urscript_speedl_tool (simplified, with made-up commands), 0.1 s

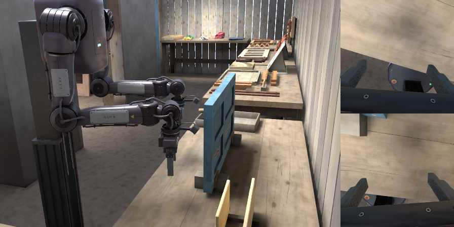R -9 548 1107, 0 100 0, -8 0 -100, 110. L 23 546 1470, 0 100 0, -8 0 -100, 110. Base. Camera 692, -1 30 95, 100 3 0

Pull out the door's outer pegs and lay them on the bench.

right: speedl(in_tool([0.004, -0.005, 0.001, -0.02, -0.01, 0.00]), a=5)
right: rq_move(0)
left: speedl(in_tool([0.004, -0.005, 0.003, 0.00, 0.00, 0.00]), a=5)
left: rq_move(0)
set_base([0.039, 0.191, -0.11])
